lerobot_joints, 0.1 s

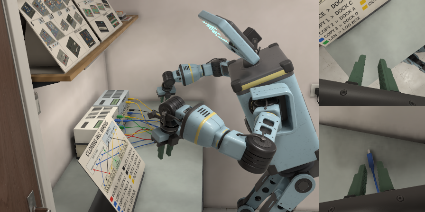R joints 92 65 -80 76 53 -73 82, 557 -615 34, 22 -46 -86, -90 -43 0, 21. L joints 102 81 -60 112 100 -92 -17, 437 407 223, 19 -22 -96, -75 -66 0, 26. Torso joints 440. Base. Camera 279 1609 900, 13 -92 -37, -99 -12 -5
{"right_j1.pos": 92.4, "right_j2.pos": 65.5, "right_j3.pos": -80.1, "right_j4.pos": 75.6, "right_j5.pos": 53.5, "right_j6.pos": -73.1, "right_j7.pos": 82.0, "right_grip.pos": 19, "left_j1.pos": 101.7, "left_j2.pos": 81.0, "left_j3.pos": -60.5, "left_j4.pos": 111.6, "left_j5.pos": 100.5, "left_j6.pos": -92.0, "left_j7.pos": -16.8, "left_grip.pos": 23, "t1.pos": 440.1, "forward.pos": 0.0, "left.pos": 0.0, "turn_left.pos": 0.0}

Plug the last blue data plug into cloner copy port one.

{"right_j1.pos": 91.3, "right_j2.pos": 64.5, "right_j3.pos": -80.1, "right_j4.pos": 73.0, "right_j5.pos": 53.4, "right_j6.pos": -71.1, "right_j7.pos": 81.3, "right_grip.pos": 19, "left_j1.pos": 101.7, "left_j2.pos": 81.0, "left_j3.pos": -60.5, "left_j4.pos": 111.6, "left_j5.pos": 100.5, "left_j6.pos": -92.0, "left_j7.pos": -16.7, "left_grip.pos": 23, "t1.pos": 440.1, "forward.pos": 0.1, "left.pos": 0.0, "turn_left.pos": 0.0}
